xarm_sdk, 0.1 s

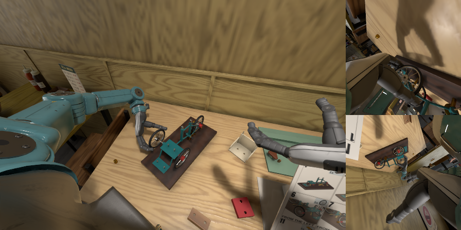R 448 -18 369, 80 60 -3, -50 64 -59, 96, tips 15 -16 121, 21 110 122, 4 110 123. L 401 320 65, 11 -95 -29, 88 -5 48, 90, tips 15 12 123, 21 -96 125, 4 -92 125. Base. Head 36 45. Camera 143 48 583, 57 42 -70, 59 -81 0
right.set_servo_cartesian([448.2, -18.1, 369.2, -92.5, 53.8, -55.2])
right.set_gripper_position(850)
right.move_thumb(15.3, -15.8, 120.9)
right.move_index(21.4, 109.8, 122.1)
right.move_middle(4.2, 110.0, 123.5)
left.set_servo_cartesian([400.7, 319.8, 65.3, 121.6, 56.0, 33.6])
left.set_gripper_position(801)
left.move_thumb(14.9, 11.7, 123.1)
left.move_index(20.9, -95.6, 125.1)
left.move_middle(3.8, -92.0, 125.3)
base.move(0.0, 0.0, 0.0)
head.move(36.0, 44.8)

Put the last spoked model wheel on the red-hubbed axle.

right.set_gripper_position(845)
right.move_thumb(14.8, -16.0, 121.4)
right.move_index(21.4, 110.2, 122.2)
right.move_middle(4.2, 110.1, 123.4)
left.set_servo_cartesian([401.1, 317.7, 64.9, 123.4, 55.0, 35.1])
left.set_gripper_position(671)
left.move_thumb(15.8, -8.3, 127.1)
left.move_index(19.9, -75.2, 125.9)
left.move_middle(4.7, -87.9, 125.1)
